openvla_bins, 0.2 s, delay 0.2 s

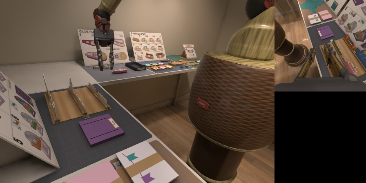R -137 -119 675, 15 94 -31, -96 5 -29, 30. Camera 356, 8 -91 -42

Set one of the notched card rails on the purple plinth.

122 146 130 135 108 124 57
